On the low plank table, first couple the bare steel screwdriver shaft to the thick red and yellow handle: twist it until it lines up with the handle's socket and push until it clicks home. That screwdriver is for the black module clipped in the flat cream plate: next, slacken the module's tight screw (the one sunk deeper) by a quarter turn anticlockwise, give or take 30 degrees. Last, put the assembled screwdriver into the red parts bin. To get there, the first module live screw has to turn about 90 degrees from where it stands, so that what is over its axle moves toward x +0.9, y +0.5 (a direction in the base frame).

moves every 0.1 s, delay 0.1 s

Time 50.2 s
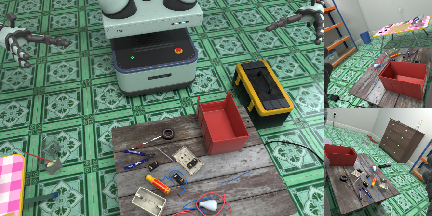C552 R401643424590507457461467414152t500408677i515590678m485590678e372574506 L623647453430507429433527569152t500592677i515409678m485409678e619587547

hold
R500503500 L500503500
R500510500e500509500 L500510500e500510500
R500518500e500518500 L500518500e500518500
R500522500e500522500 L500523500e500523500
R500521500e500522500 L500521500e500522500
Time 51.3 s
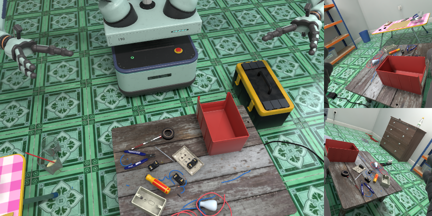C552 R401655424590507457461467414152t500408677i515590678m485590678e372586506 L623659453430507429433527569152t500592677i515409678m485409678e619599547

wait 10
R501501500
R503503498501501501500t500504500i500497500m500497500 L498500500501500500500t500496500i500504500m500504500
R507506494502501502500t500507500i500493500m500493500 L495501499502500501500t500493500i500508500m500508500
R514511489502502503500t500509500i500490500m500490500 L490502498503499502500t500490500i500510500m500510500
R520516485504502504500t500510500i500490500m500490500 L485503498505499502500t500490500i500510500m500510500
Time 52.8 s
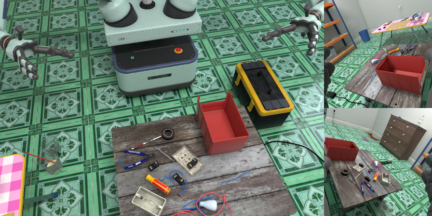C552 R403657422589510456461468414148t500414677i515584679m485584679e373586505 L622660453430508429432525569148t500586677i515416678m485416678e618598547

R522517483505503505500t500509500i500490500m500490500 L481503497507499502500t500491500i500510500m500510500
R523518482505504506500t500507499i500490499m500490499 L478503496508499503500t500493500i500510500m500510500
R524519482504504507500t500506499i500490499m500490499 L475504496508499504500t500494500i500510500m500510500
R524519482504503507500t500506500i500490500m500490500 L475504496509499504500t500494500i500510500m500510500
R523518482505503506500t500507500i500490500m500490500 L475505496509499504500t500493500i500511500m500511500
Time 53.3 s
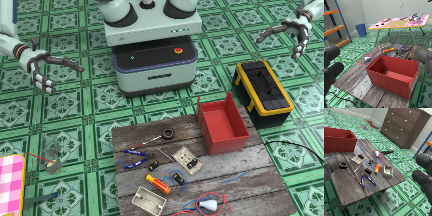C552 R416667412585522452459471414118t500427676i515568678m485568678e379585499 L610662451431513429429512570118t500573677i515432678m485432678e612591546

R523519482505504506500t500508500i500489500m500489500 L475504496509499504500t500493500i500511500m500511500
R524519482505504506500t500508500i500489500m500489500 L475504496509499504500t500492500i500511500m500511500
R524519482505504506500t500509500i500489500m500489500 L474504496509499503500t500492500i500511500m500511500
R524518482505504506500t500509500i500488497m500488497 L474505496509498503500t500492500i500511500m500511500
R524518482505504507500t500509500i500488492m500488492 L475505495509498504500t500491500i500512500m500512500
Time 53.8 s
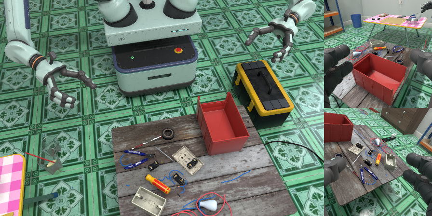C552 R429678402579535450457475414089t500439677i515551678m485551678e386586492 L597665449432520430427495569090t500561677i515449678m485449678e606585545

R523518481504504507500t500509500i500489488m500489488 L475504495509499504500t500491500i500512500m500512500
R523519481504504506500t500508500i500490486m500490486 L475504496509499503500t500491500i500511500m500511500
R524519482505503506500t500509495i500491490m500491490 L475505496508499503500t500491500i500505500m500505500
R524518482505503506500t500510490i500490495m500490495 L475505496508499504500t500490500i500504500m500504500
R524518482505504506500t500511485i500497498m500497498 L475505496509499504500t500489500
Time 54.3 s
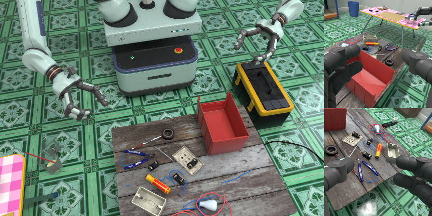C552 R441689392572548450455477414056t500454674i515533661m485533661e395588484 L583668446432527431427479564062t500548677i515463678m485463678e600581543

R524519482504504506500t500510487i500497499m500497499 L475504496509499503500t500498499
R524519481504504506500t500510492i500497500m500497500 L475504495509498503500t500494499i500506499m500506499
R524519482505504506500t500508497 L474505495509498504500t500498500i500501500m500501500
R524518482505504506500t500506499 L475505496509499504500t500495500
R524518481504503506500t500497502i500497499m500497499 L475505496509499504500i500498500m500498500
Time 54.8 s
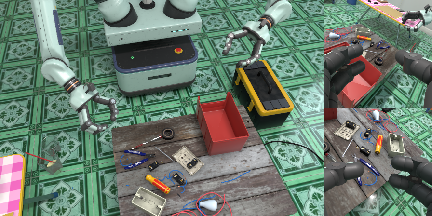C552 R454699382563559450451480415035t500470658i515527660m485527660e407593475 L569670444432533434427463557049t500539677i515467678m485467678e595578541

R524519481504503506500t500502500i500499500m500499500 L475504496509499503500
R524519482504504506500 L475504496508499503500
R524519482504504506500 L475504495508499504500
R524519481505504506500 L474505495509498504500
R524519481505504506500 L475505496509498504500
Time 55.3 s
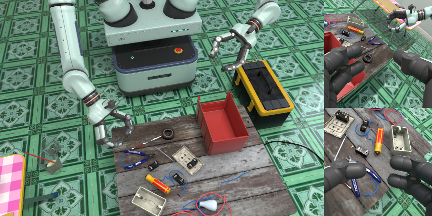C552 R467710372554570452448482416031t500472659i515526660m485526660e424600467 L556673442431538439429449549048t500536677i515466678m485466678e590576537

R524518482504503506500 L475504496509499504500
R524519481504503506500 L475505495509499504500
R524519481504504506500 L475505495508499503500
R524519481504504506500 L476505496508499503500
R524519481504504506500 L476504496508498504500
